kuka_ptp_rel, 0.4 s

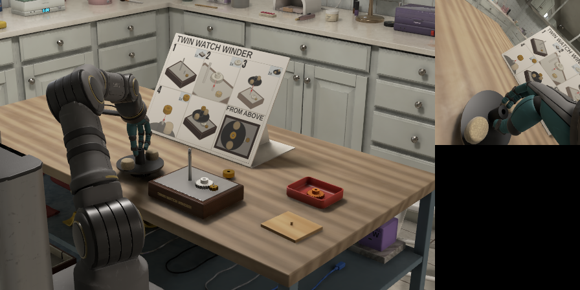R joints 107 -40 140 78 17 34 13, 481 396 68, 0 0 -100, 92 40 0, 32, tips 13 17 105, 20 62 105, 6 62 105. Torso joints 475. Base. Camera -614 -857 732, 69 62 -37, 67 -74 0

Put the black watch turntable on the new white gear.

PTP_REL {A1 -0.10, A2 -0.27, A3 -0.21, A4 -0.07, A5 0.41, A6 -0.06, A7 -0.20}
GRIP(32.3)
